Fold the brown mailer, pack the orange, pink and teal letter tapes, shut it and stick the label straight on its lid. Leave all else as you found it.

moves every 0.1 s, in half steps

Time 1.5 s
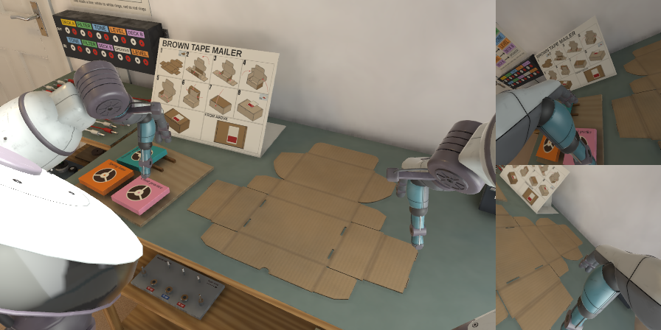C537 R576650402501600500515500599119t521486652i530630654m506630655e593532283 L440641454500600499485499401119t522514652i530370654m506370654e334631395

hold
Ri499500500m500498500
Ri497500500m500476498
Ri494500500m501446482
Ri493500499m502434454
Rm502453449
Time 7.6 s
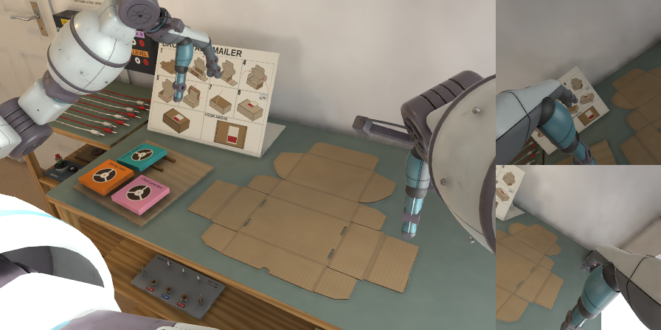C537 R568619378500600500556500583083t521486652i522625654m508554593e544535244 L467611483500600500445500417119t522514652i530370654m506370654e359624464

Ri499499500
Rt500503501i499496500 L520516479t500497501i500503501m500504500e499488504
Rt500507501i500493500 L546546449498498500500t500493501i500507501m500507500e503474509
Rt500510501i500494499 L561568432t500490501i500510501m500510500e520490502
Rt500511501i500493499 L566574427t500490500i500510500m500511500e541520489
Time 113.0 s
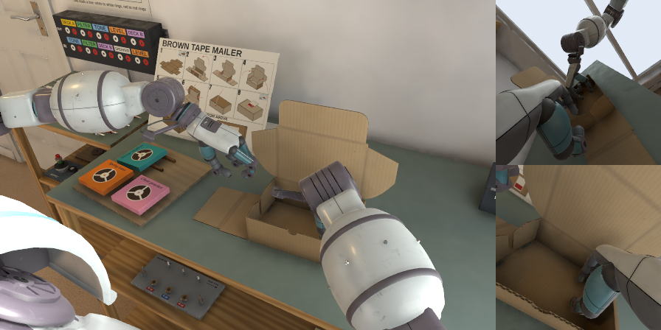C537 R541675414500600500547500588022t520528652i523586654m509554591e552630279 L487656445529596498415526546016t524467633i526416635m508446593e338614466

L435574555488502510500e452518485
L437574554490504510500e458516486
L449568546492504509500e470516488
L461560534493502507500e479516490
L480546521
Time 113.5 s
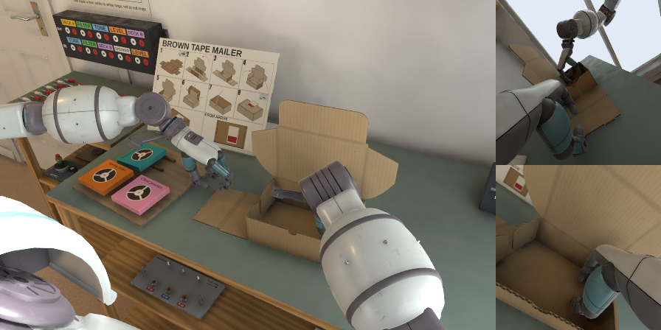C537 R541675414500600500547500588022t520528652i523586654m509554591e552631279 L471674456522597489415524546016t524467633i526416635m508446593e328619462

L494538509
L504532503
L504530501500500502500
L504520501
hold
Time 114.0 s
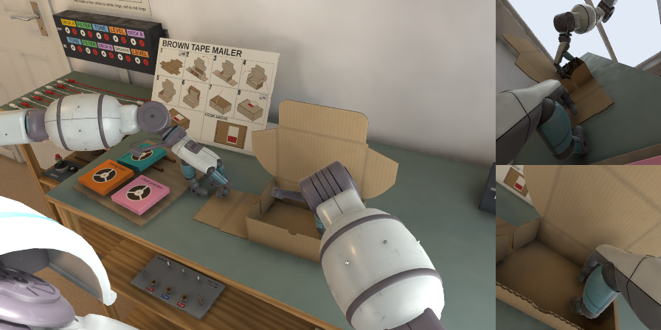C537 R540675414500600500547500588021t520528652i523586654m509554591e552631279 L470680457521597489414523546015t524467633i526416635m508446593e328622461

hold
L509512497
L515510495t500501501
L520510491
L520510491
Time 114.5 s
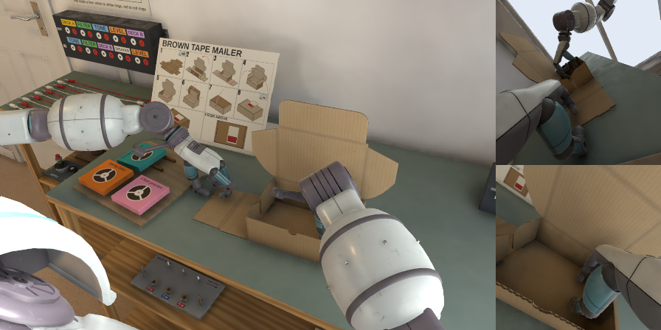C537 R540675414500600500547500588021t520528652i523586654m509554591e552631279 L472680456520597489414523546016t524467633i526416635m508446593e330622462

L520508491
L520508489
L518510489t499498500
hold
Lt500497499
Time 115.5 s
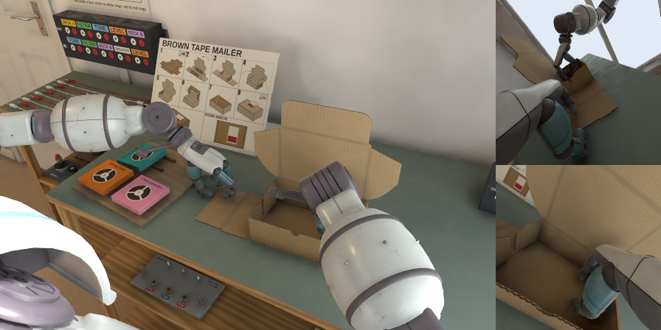C537 R541675414500600500548500588024t519527652i522589654m509554591e552631278 L475679455523597488415526546020t523471635i526416635m508446593e331624461

L509484497494500487500t501492497e489506494
L509482496494500487500t501491497
L509482494492500486500t501490496
L511482494489500484500
L513478494489502482500t501489496
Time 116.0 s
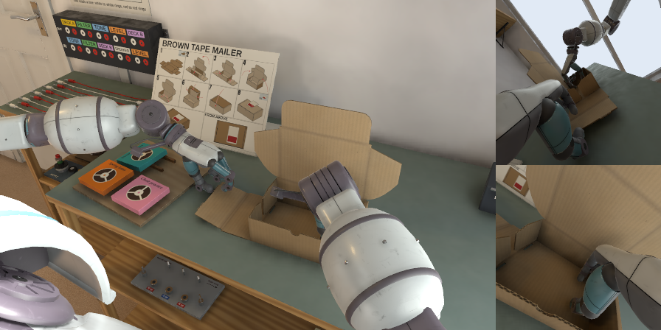C537 R541675414500600500548500588024t519527652i522588654m509554591e552630278 L475674455533593483418537544019t523470634i526416635m508446593e327626459

R498526500 L518478491491502484500
L523476488492500486500t502491498
L529484485t502493498
L531492483496500497500t502495500
L534500482t502498502e523502506
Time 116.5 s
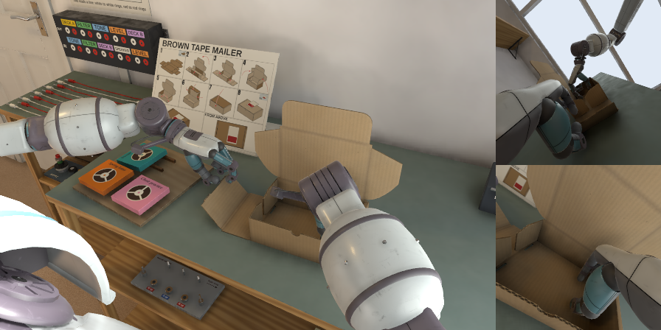C537 R541675414500600500548500588024t519527652i522589654m509554591e552631278 L480666452543587477423549542008t524460627i526416635m508446593e328629458

L532506481t502501504e523500506
L523512486t502505506
Lt502508508
Lt503510509
Lt503512510
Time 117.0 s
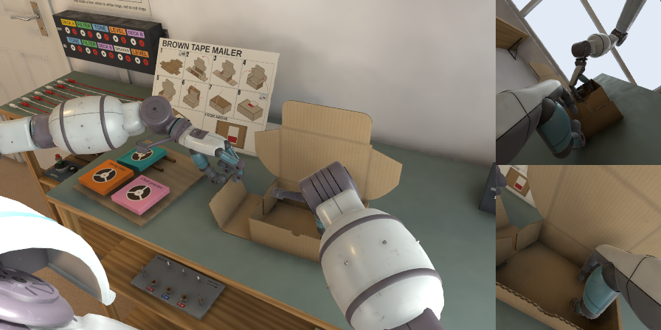C537 R541675414500600500547500588024t519527652i522589654m509554591e552631278 L483665450543587477423549542005t524457627i526416635m508446593e331628459

Lt503514510
Lt503516511
Lt503518511
L509528496501502504500t501505506i500503501
L513536494504502511500t501501504i500504501
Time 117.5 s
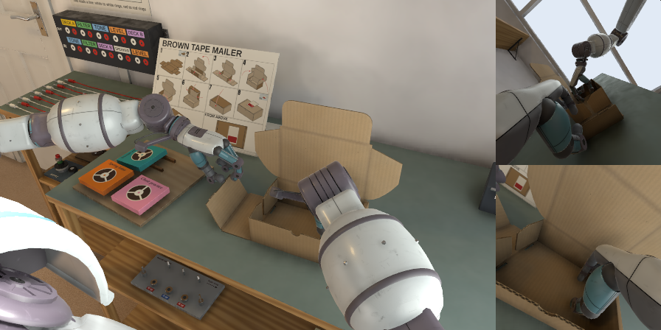C537 R540675414500600500548500588024t518528652i522590654m509554591e552631278 L482664451542588478423548542011t524463631i526417635m508446593e331627460

L516540493505502517500t501501503i501505501
L515540495507502519500t501503505i501505500
L515542497509500518500i501506500
L515544497509500518500t500507508i500506499
L513542496505502515500t500508510i500506499
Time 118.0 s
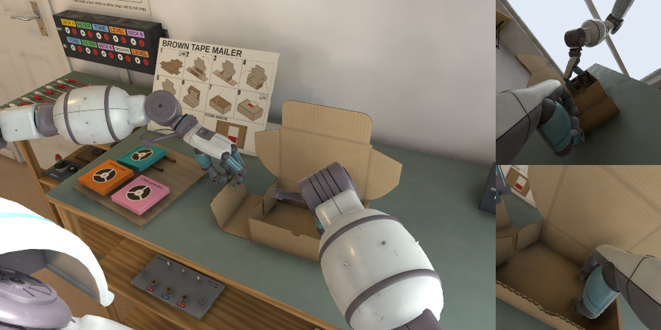C537 R540675414500600500547500588024t518528652i522590654m509554591e552631278 L483667451529595486417532546000t524451622i527425636m508446593e336621463

L511540498i501505500
L508538499499500506500t500510513i500505500
Lt500510513i500499500
Lt500509513
hold
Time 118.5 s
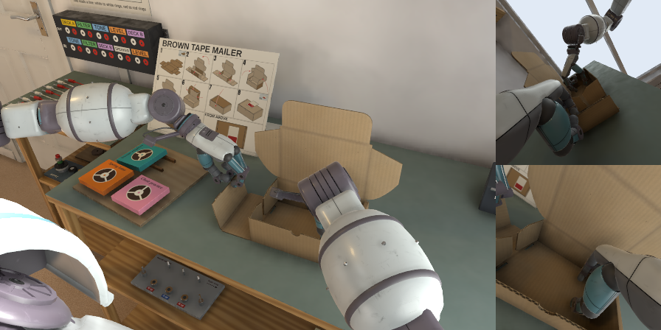C537 R540675414500600500547500588024t518528652i522590654m509554591e552631278 L484667450526596487416529546000t524447620i527427636m508446593e338620464

Lt500510513
Lt500510513
hold
hold
hold
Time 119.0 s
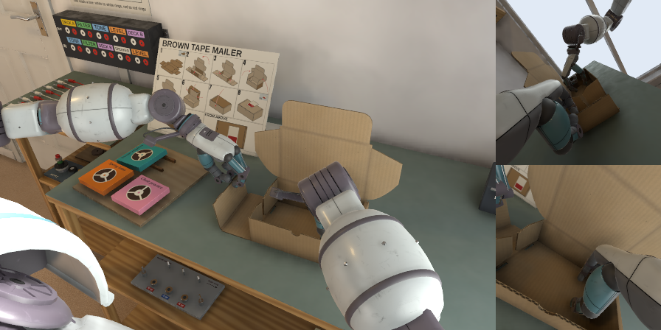C537 R540675414500600500547500588024t519528652i522590654m509554591e552631278 L484667450527595487416530546000t525445620i527425636m508446593e338620464

Lt500511513
hold
Lt500515513
Lt500510511i501508496m500500498
Lt501504510i503514493m500501496
Lt501500508i503517490
L509528497501502508500m500500496
L515510495505502515500m500500496
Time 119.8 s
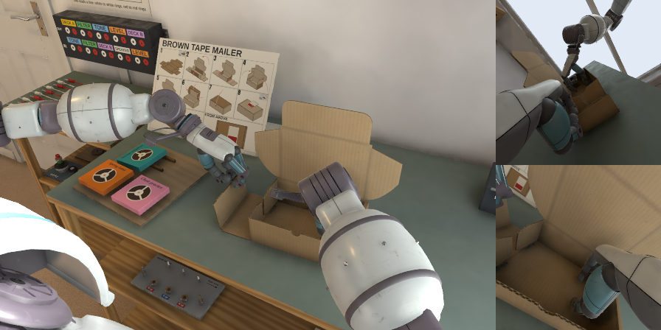C537 R540675414500600500547500588024t519528652i522590654m509554591e552631278 L484667450525596487416529546000t524444620i527426635m508446589e339619464

L524494490509500520500m500500496e543458520
L529476485510500522500m500500496
L536464482512502525500t502497504i504517490m500500496
L545460476514502525500t502493500i503514493m500500496
L554460473513500527500t502490496i503512494m500500496
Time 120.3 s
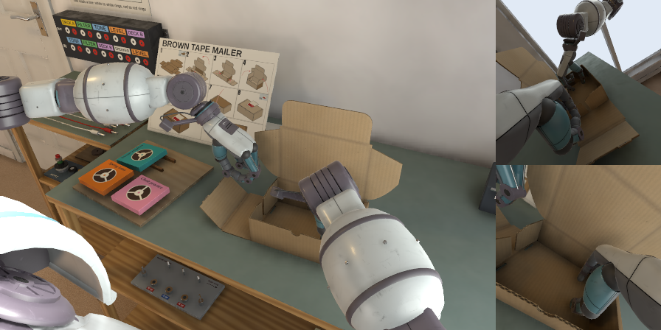C537 R541675414500600500547500588024t519527652i522589654m509554591e552631278 L491660446506600497413507548000t525449629i528435633m509446583e354607469

L556466472513500527500t499503504i499499503m500500510e602440508
L538480482509500518500t500500504i500500502
hold
Lt501500500i501503498
R499502504 L499502504t501493496i502511494m500500498
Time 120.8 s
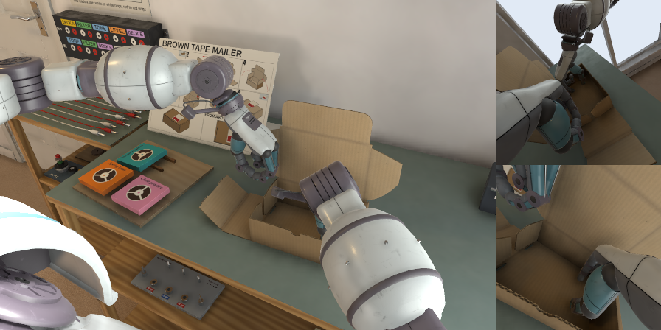C537 R541675414500600500547500588024t519527652i522589654m509554591e552631278 L498655442493600503413493548000t524450633i528433636m509446592e368599470

Lt502487492i503516490m500501496
Lt502485492i503517489
Lt503486492i504515490m500500496
Lm500500496
R500504498500500500500 L500502500t502487492i503513491m500500496
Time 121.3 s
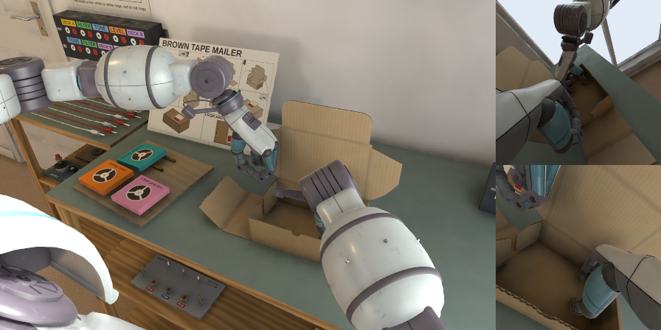C537 R541674415500600500547500588026t521526653i522590655m509554591e552631279 L498654443494600503413493548000t524449632i528436635m509446586e368599471

R500512498t500499500m500500502 L504504499502500502500t502492495i503509494m500500496
R499522494 L507502495t501496497i502504496m500500496
R499526494i500501500 L521498487505500507500t500501499i499500499m500500496
L538494480508500514500t499504500i495496501m500500496
R501526496t500497501i500499500 L549494476509500518500m500498498
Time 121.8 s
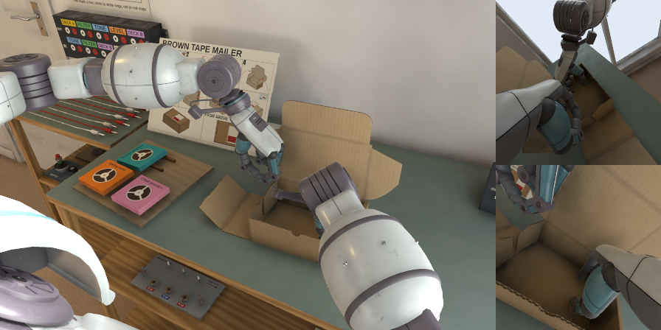C537 R540675414500600501547499588025t521527652i522592654m509554593e551631278 L501654440488599506413487548000t524451631i529434635m509446580e376597470

L547498478509500516500m500499502
Ri500498500 L531502485506500509500t501496499i501504498m500500504
Rt500496502 L517500495503500505500t502489495i502511494m500500504
Rt500495502 L506502499t503484492i503515490m500499500
Ri500497501 L504502501t502488494i501511493m500500496
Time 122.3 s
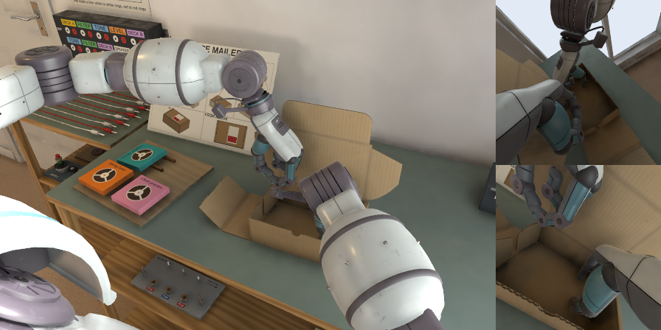C537 R540675414499600500547500588025t521528653i522592655m509554593e552631278 L508653437480597511415477547000t524450631i531437633m509445583e388593468

Rt500493501 Lt502493497i500506497m500500496e502494500
Ri500497500 Lt502498499i502502499m500500497
Rt500493501 Lt501502501i501497501m500499497
Lt500504501i499496501
Rt500492501 Lt500505502i499495504m500500501
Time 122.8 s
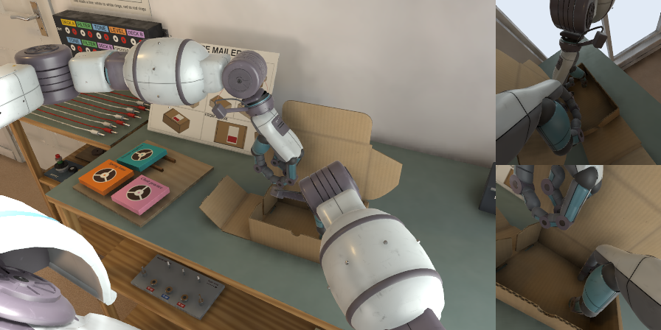C537 R540674414499600500547500588025t521527653i522591655m509554593e552631278 L508653437480597511415477547000t523452631i530434634m509444577e388592468

Lt500516514i497479517m500505517
Rt500492501 Lt500538522i498456522m498486556
Rt500491501 Lt497548518i501446512m497452571
Lt497542506i503459499m498424554
Lt500525499i503480496m499440521
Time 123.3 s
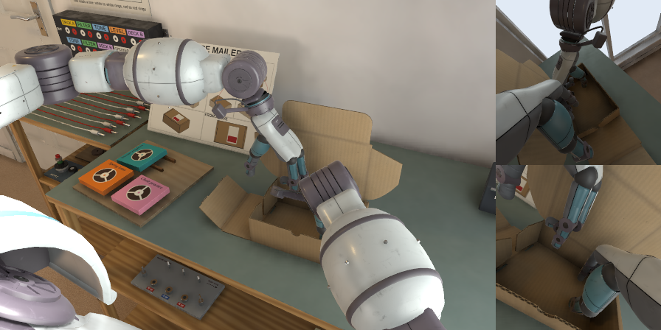C537 R540674414499600500547500588025t521527653i522591655m509554593e552631278 L508653437480597511415477547093t521502654i529376655m506402653e388592468

Rt500490500 Lt500511498m500470502
Lt500506499m500489499
Li500501500
Rt500490501 L495490503497500495500t500493501i500504501m500504499
R499526494498498500500 L485470505492500486500t500488502i500507502m500509500
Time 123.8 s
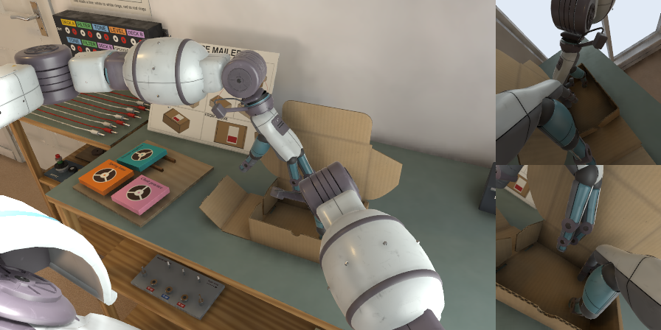C537 R541675414500600501547499588026t521526653i522590655m509554593e551631278 L508652437481598510415479547119t521513651i530371653m506371655e386593468

L474458509489500480500t500486502i500510501m500512500
L468456510488500477500t500490501i500511500m500511500
L460464517487500471500t500494500i500510500m500511500e404520511
L449476525486500465500i500509500m500511500e381532507
Rt499489502 L437488531487500461500t500499498i500510500m500511500
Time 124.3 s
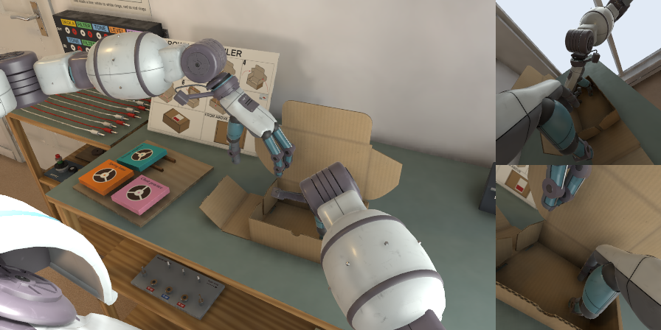C537 R541675414500600501547499589026t522526653i522590655m509554593e552631278 L499641440506600500412505548088t522497654i530387655m506390654e363597471

L430496536487498457500t500495500i500511500m500511500
Ri500499499 L428506540489498457500t500492500i500511500m500510500
L425514541493496462500t500490500i500511500m500505500e366552468
L430520538496496469500t500490500i500505500m500504500e382542464
Rt499487501i500501500 L434522537499496473500t500489500i500504500e397536463
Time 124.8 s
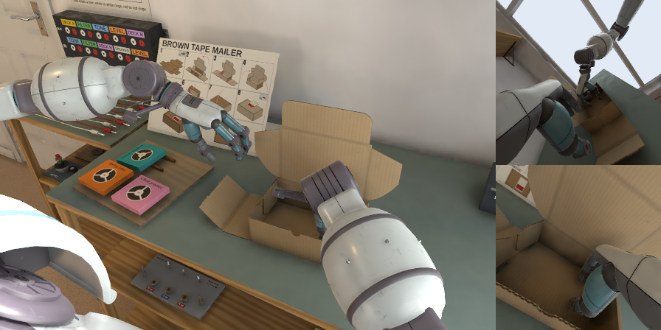C537 R540675414499600500547501589024t522527653i522589654m509554593e552631278 L481642449541591494419539544063t522487653i530403655m506403655e327611465

Ri500501501 L446528531498496477500t500495500i500505500m500504500e419532465
Rt499486501 L462528521497496483500t500501500i500501500m500501500
Ri500502501 L477528516498498489500t499500500
Rt499486501 L483526513497500493500t500497500i500501500m500501500
L488522510497500495500t501486498i500508499m500504499
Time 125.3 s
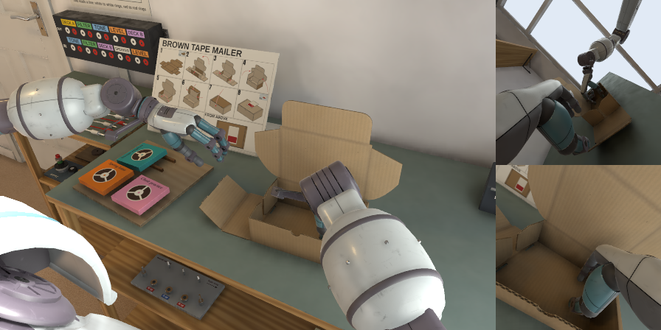C537 R540675414499600500547500588024t522527653i522589655m509554593e552631278 L471648455554584494425551542056t521482653i530405655m506405654e312618457

Rt498485501i499504500 L495514505t500499500i500499500m500499500
L500508502500500498500t500501500i500497500m500498500
hold
Rt498484501i499503501
Lt500501500
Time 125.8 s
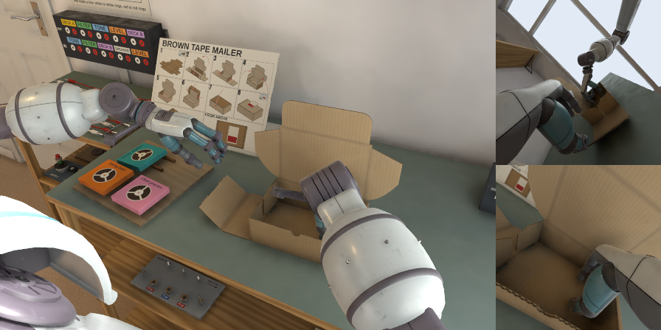C537 R540675414499600500547500588025t522527653i522590654m509554593e552631278 L470649455555583493426553541053t521479653i530405655m506405654e311620456

Ri499504501
L501518504493504503500t500496500i500503500m500503500
L502544511481512507500t500495500i500505500m500505500
L506560513476514508500t500495500i500505500
Rt499486501 L511558508478514508500t500496500i500505500m500505500e537534499
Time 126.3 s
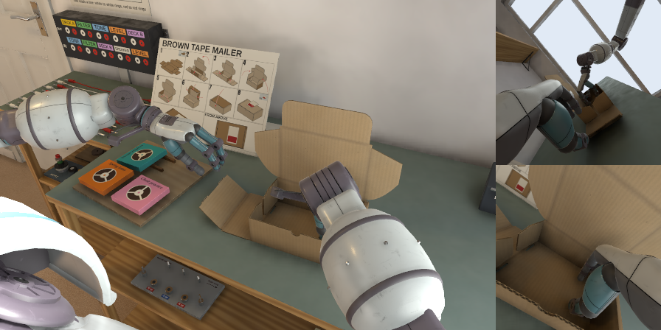C537 R540674414500600500547500588028t521524653i522590655m509554593e552631278 L469656456552583481427555541045t522475653i530410655m506409654e315626455

R501528496t499487501 L516546499485510505500t500496500i500504500m500505500
Rt499488501i499504500 L524536492i500503500
Rt499489501 L526534489t500494499i500504499
Rt499490501 L528530489t499500500i500501500
L526528491t500498500i500502500m500501500
